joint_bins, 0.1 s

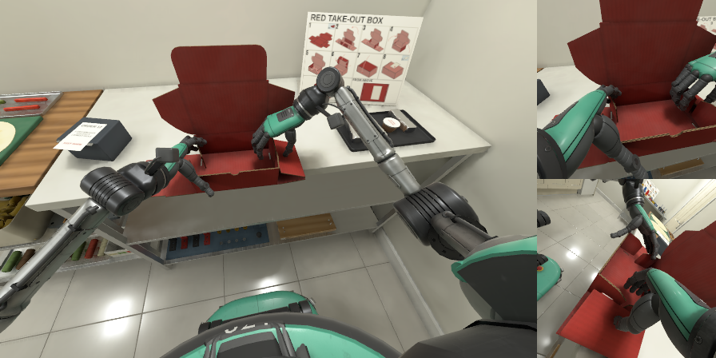R joints 46 30 -27 93 80 -91 -53, 499 -108 53, 1 8 -100, 1 100 8, 57, tips 15 13 124, 21 85 125, 4 85 125, -13 86 121, -27 88 110. L joints 17 44 -29 131 24 -55 69, 474 73 57, 21 -59 -78, -98 -11 -18, 96, tips 15 33 110, 21 -124 112, 7 -125 113, -16 -124 112, -28 -115 95. Torso joints 245. Base. Head -11 46. Camera 131 -14 429, 59 -13 -79, -18 -98 2

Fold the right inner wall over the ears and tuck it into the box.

129 127 128 127 128 128 129 156 128 127 128 128 128 128 128 128 128 128 128 128 128 128 128 128 128 128 128 128 128 128 255 128 128 128 128 128 128 128 128 128 128 128 128 128 128 128 128 128 128 128 128 128
